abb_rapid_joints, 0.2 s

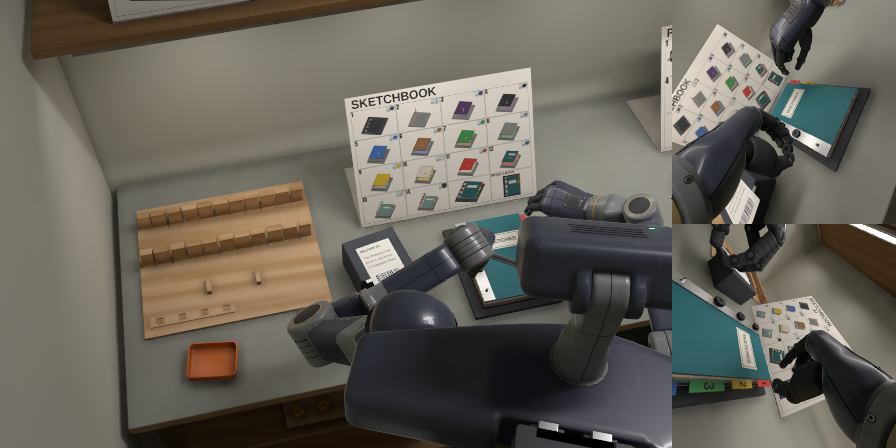R joints 2 49 -19 42 78 -61 -98, 659 27 97, 38 41 -83, 4 89 45, 9, tips 15 30 124, 15 64 126, 6 44 74, -10 40 66, -21 39 60. L joints 49 47 -83 112 22 -84 40, 479 138 118, 2 7 -100, -99 15 -1, 12, tips 15 -33 124, 24 -60 125, 6 -62 125, -10 -43 56, -22 -41 51. Torso joints 602. Base. Camera -494 141 1422, 61 18 -77, 23 -97 -4
T_ROB_R: MoveAbsJ [1.7,48.7,-19.0,41.9,78.3,-60.6,-98.3], vmax, fine, tool0;
T_ROB_R: g_MoveTo 9.1;
T_ROB_R: Set_thumb [14.9,29.6,124.2];
T_ROB_R: Set_index [15.2,63.6,125.5];
T_ROB_R: Set_middle [6.4,43.8,74.1];
T_ROB_R: Set_ring [-9.6,40.0,66.2];
T_ROB_R: Set_little [-21.3,39.3,59.6];
T_ROB_L: MoveAbsJ [49.0,46.6,-83.4,111.8,21.7,-83.8,39.9], vmax, fine, tool0;
T_ROB_L: g_MoveTo 12.4;
T_ROB_L: Set_thumb [14.6,-33.4,123.8];
T_ROB_L: Set_index [23.6,-59.9,124.8];
T_ROB_L: Set_middle [6.1,-61.6,124.7];
T_ROB_L: Set_ring [-10.4,-42.5,56.1];
T_ROB_L: Set_little [-21.9,-41.4,50.8];
Set_torso [601.5];
Set_base [0.0,0.0,0.0];

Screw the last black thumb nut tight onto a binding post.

T_ROB_R: MoveAbsJ [1.7,48.6,-19.0,41.9,78.3,-60.6,-98.4], vmax, fine, tool0;
T_ROB_R: Set_thumb [14.9,29.9,124.2];
T_ROB_R: Set_index [15.5,63.7,125.7];
T_ROB_R: Set_middle [6.4,43.7,74.1];
T_ROB_R: Set_ring [-9.6,40.0,65.8];
T_ROB_R: Set_little [-21.1,39.3,59.7];
T_ROB_L: MoveAbsJ [44.2,45.1,-84.4,109.9,18.9,-83.0,41.9], vmax, fine, tool0;
T_ROB_L: g_MoveTo 0.0;
T_ROB_L: Set_thumb [15.2,-43.3,120.8];
T_ROB_L: Set_index [22.6,-55.9,123.1];
T_ROB_L: Set_middle [5.9,-56.4,122.8];
T_ROB_L: Set_ring [-10.6,-42.8,55.8];
T_ROB_L: Set_little [-21.4,-41.4,50.7];
Set_base [0.1,0.0,0.0];
